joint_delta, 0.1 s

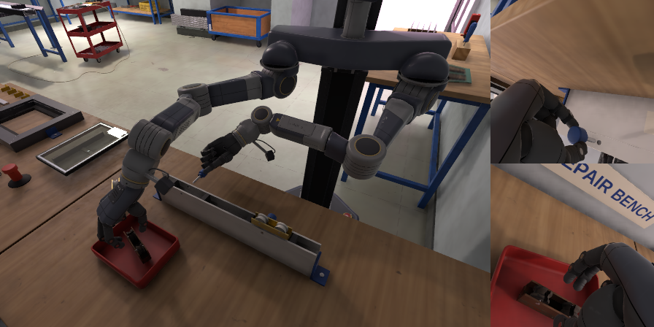R joints 40 91 -76 48 58 -72 40, 696 -404 68, 0 0 -100, 86 -51 0, 38, tips 15 20 124, 24 74 125, 6 73 125, -10 40 64, -22 39 58. L joints -29 78 -84 72 14 -63 -55, 461 -327 81, 97 -24 4, 14 69 71, 7, tips 15 -32 124, 16 -63 125, 7 -45 63, -10 -43 56, -22 -42 51. Torso joints 415. Base. Camera 934 -25 575, -71 -27 -65, -33 94 -2

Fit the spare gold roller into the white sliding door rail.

R516526517506503462508501t500500500i500501500m500500500r500500501l500500502 L499500500499500500500493t502484495i503517494m500500501r500500500l500500500 B500500500
